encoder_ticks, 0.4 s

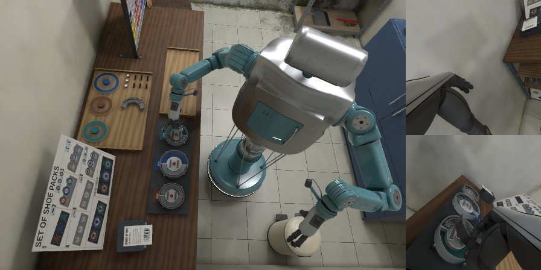R joints -37 22 40 126 66 -63 -37, 260 -407 81, 12 6 -99, 95 29 13, 0, tips 17 36 106, 19 53 108, 7 44 63. L joints 49 53 -35 129 47 -97 51, 445 251 270, 0 0 -100, -100 0 0, 96, tips 15 12 123, 21 -106 124, 4 -106 125. Torso joints 410. Base. Camera 724 -82 1176, -40 -14 -90, -52 85 9
1623,2299,2505,3480,2804,1337,1629,0,17,36,106,19,53,108,7,44,63,2600,2647,1649,3519,2583,945,2631,96,15,12,123,21,-106,124,4,-106,125,410,0,0,2048

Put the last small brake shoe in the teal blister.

1599,2274,2503,3501,2806,1345,1620,0,19,48,100,22,41,100,7,44,63,2601,2647,1649,3520,2583,945,2631,96,15,12,123,21,-106,124,4,-106,125,410,0,0,2048
